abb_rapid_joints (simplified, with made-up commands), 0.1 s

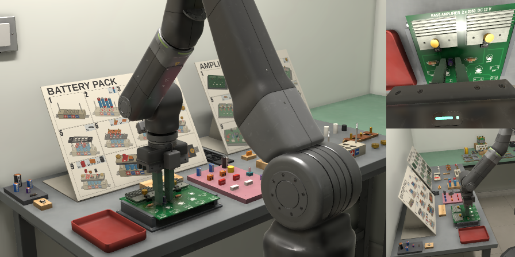R joints 9 41 97 0 42 3, 490 -137 34, 0 0 -100, -21 -98 0, 17. Torso joints 434. Base. Camera -312 769 529, 60 -76 -27, -79 -62 -1
MoveAbsJ [9.4,40.8,97.5,0.2,41.6,2.8], v10, fine, tool0;
g_MoveTo 17.4;
Set_torso [433.7];
Set_base [0.0,0.0,0.0];

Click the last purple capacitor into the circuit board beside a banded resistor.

MoveAbsJ [9.6,38.7,97.0,0.2,44.2,2.6], v100, fine, tool0;
Set_base [0.0,0.1,0.0];
